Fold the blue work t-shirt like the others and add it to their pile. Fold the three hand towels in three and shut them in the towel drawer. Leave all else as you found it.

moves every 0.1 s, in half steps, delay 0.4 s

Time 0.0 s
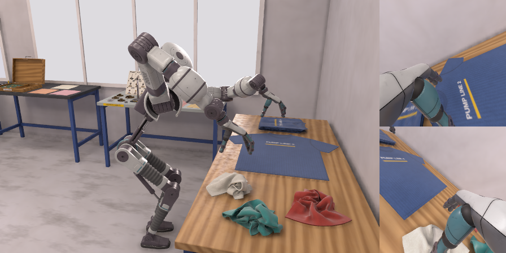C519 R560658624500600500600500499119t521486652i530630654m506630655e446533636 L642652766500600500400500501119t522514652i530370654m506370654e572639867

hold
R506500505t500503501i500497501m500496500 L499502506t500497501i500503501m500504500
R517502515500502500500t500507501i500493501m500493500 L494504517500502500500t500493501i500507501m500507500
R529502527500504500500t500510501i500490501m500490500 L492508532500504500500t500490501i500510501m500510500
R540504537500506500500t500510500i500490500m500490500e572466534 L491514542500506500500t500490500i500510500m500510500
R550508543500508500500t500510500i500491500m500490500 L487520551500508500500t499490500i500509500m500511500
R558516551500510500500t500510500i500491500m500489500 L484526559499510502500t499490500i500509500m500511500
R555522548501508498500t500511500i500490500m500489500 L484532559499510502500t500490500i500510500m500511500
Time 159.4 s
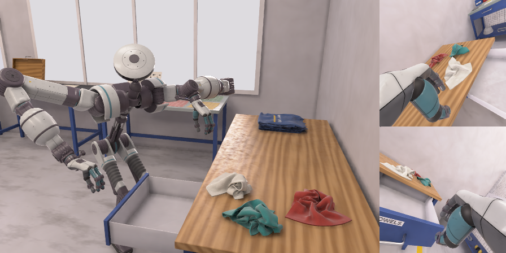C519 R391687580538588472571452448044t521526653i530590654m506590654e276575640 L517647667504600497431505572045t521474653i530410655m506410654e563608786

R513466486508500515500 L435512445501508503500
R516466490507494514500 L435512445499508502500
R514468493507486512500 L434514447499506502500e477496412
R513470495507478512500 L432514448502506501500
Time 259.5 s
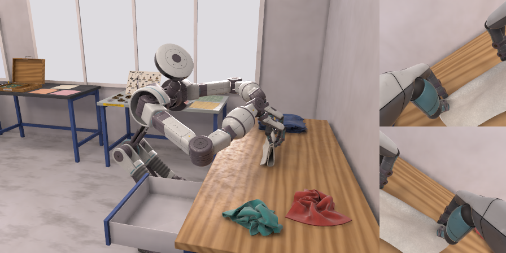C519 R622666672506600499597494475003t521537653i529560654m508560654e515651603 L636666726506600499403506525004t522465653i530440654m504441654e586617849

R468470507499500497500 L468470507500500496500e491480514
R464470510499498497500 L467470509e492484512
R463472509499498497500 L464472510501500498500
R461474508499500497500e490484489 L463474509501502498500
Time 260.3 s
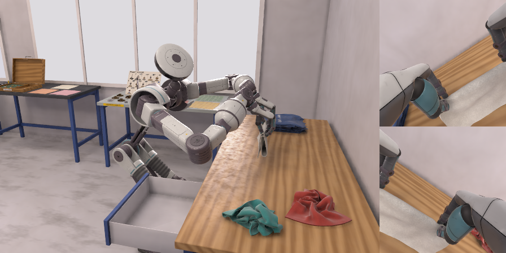C519 R608652676511599498596488475003t521537653i529560654m508560654e511646599 L622652729511599498404511525004t522465653i530440654m504441654e582611854

R483492503 L485492504500500500500
R488494501500500500500 L488494503501500498500
R493498501
R497500501
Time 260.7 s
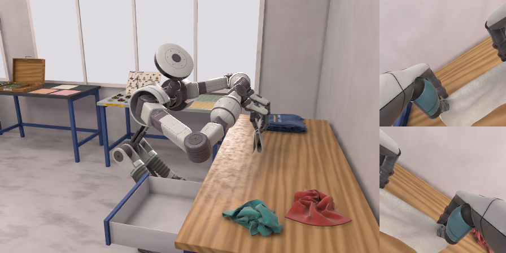C519 R601648677513599497596486475003t521537653i529560654m508560654e510645598 L615648731513599497404513525004t522465653i530440654m504441654e581610856

hold
hold
hold
hold
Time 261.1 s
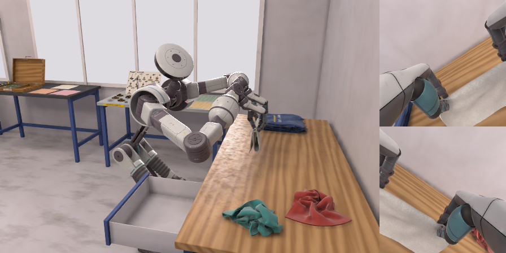C519 R599647678514599497596486475003t521537653i529560654m508560654e510644598 L613647732514599497404514525004t522465653i530440654m504441654e581610856

hold
hold
hold
hold
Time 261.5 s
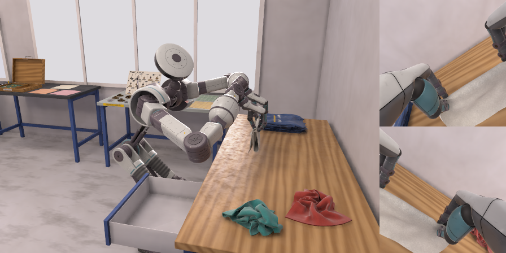C519 R599647678513599497596486475003t521537653i529560654m508560654e510644598 L613647732513599497404514525004t522465653i530440654m504441654e581610856

hold
hold
hold
hold
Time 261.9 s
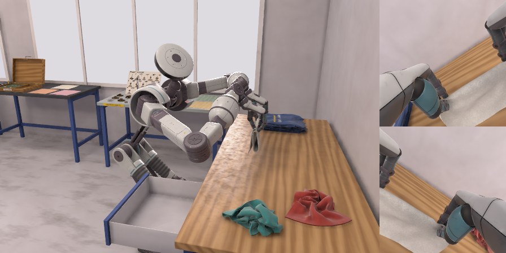C519 R599647678513599497596486475003t521537653i529560654m508560654e510644598 L613647732513599497404514525004t522465653i530440654m504441654e581610856

hold
hold
hold
hold
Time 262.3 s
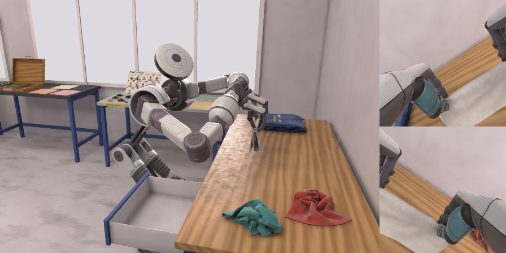C519 R599647678513599497596486475003t521537653i529560654m508560654e510644598 L613647732513599497404514525004t522465653i530440654m504441654e581610856

hold
B500500495
B500500487
B500500477
B500500468
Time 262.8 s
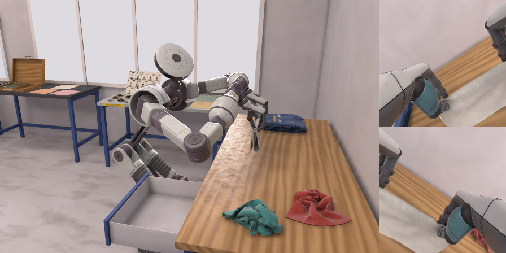C519 R599647678513599497596486475003t521537653i529560654m508560654e510644598 L613647732513599497404514525004t522465653i530440654m504441654e581610856

B500501459
B499501452
B499501444
B500500438
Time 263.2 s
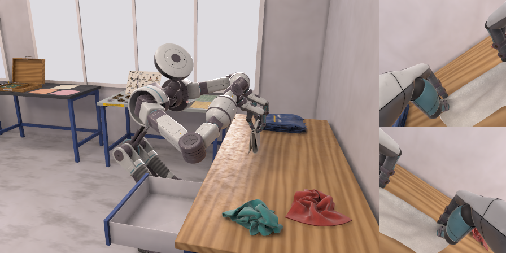C519 R594647668513599496594486469003t521537653i529560654m508560654e500644594 L612647721513599496406514531004t522465653i530440654m504441654e587610847

L498498499 B500501432
B500501427
B500501424
Lt502463486 B499501422
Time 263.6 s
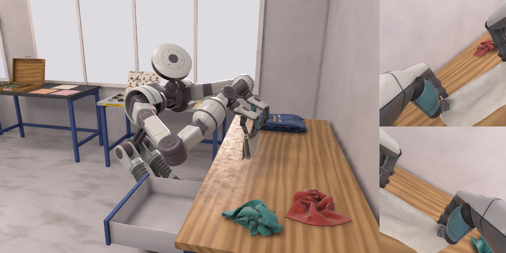C519 R579647644512599494588486454003t520537653i529560654m508560655e473644586 L605647693512599494412514546004t523465653i530440654m504441654e601610821

B499501420
B500501419
B500500420
Rm499488493 B499500422
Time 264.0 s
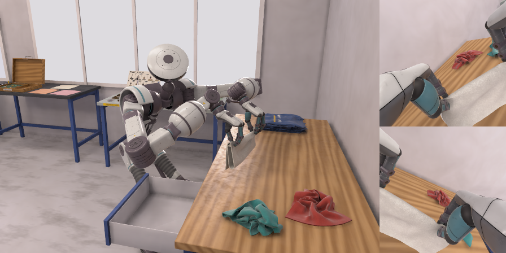C519 R555647619511599491577486437003t519537653i529560654m508561655e445644583 L590647661511599492423513563004t524464653i530439654m505442654e611610793

B499501425
B500501429
B500501434
B500501441
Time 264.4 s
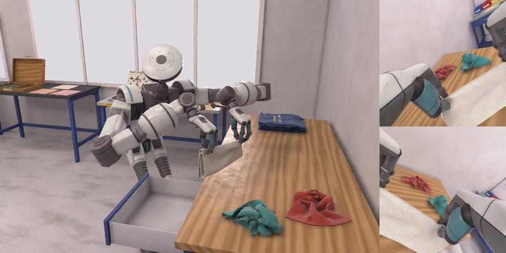C519 R519647595508599489559486421003t519537653i529560654m508561655e404644587 L564647628508599490441513580003t526464653i530439654m505442654e617610750

Rt507537486 B500501448
B500500455
B499500463
B499500472
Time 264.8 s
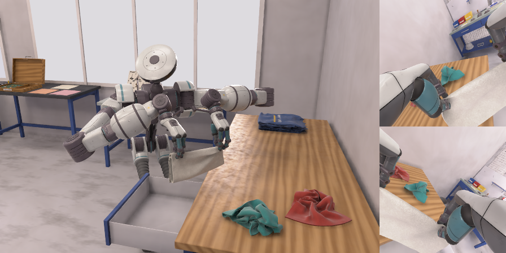C519 R481647581506599488539486409003t518537653i529559654m509561655e363644603 L532647603506599488461513591003t527464653i530439654m505443654e611610704

B500500481
B500500490
hold
hold
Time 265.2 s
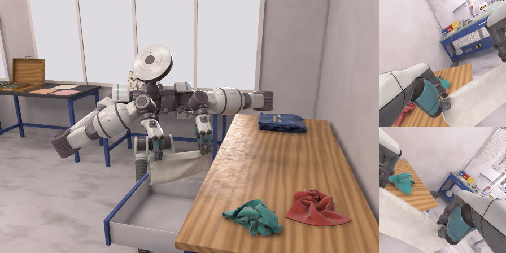C519 R461647578504599487528486405003t517537653i529559654m509562655e347644613 L514647593505599487472514595002t527464653i530439654m505443654e604610685

hold
hold
hold
R500500500 L500500500
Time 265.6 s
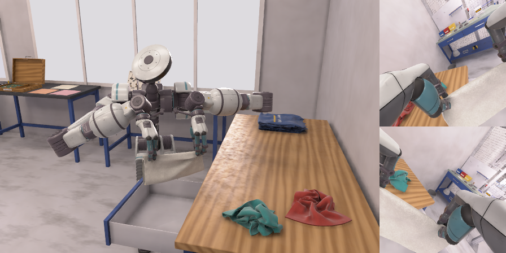C519 R458647577504599487527486405003t517537653i529559654m509562655e344644615 L512647592504599487474514595002t527464653i530439654m505443653e603610682

hold
hold
hold
hold
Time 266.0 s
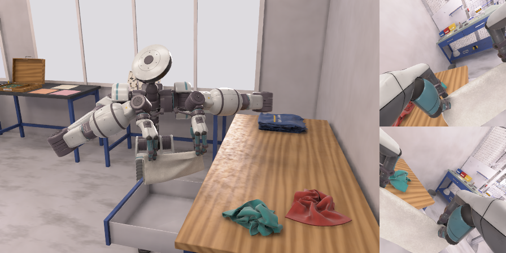C519 R458647577504599487527486405003t517537653i529559654m509562655e344644615 L512647592504599487474514595002t527464653i530439654m505443653e603610682

hold
hold
hold
hold
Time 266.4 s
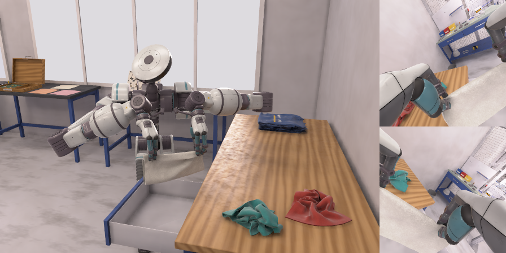C519 R459647577504599487527486405003t517537653i529559654m509562655e344644615 L512647592504599487474514595002t527464653i530439654m505443653e603610682

hold
hold
hold
hold
